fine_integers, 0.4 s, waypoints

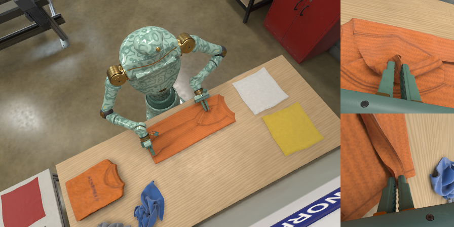R 529 -271 831, 74 -2 -67, 67 0 74, 6. L 422 222 848, 88 -2 -47, -2 -100 0, 12. Base. Camera 842 -152 2189, -36 8 -93, 45 89 -9
52915,-27057,83133,17306,17070,7506,573,42177,22226,84751,26803,-239,16143,1170,0,0,0

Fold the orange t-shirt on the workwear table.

52899,-27024,83418,17284,17047,7535,1550,42186,22206,84737,26898,-297,16105,3454,-14,-4,-1
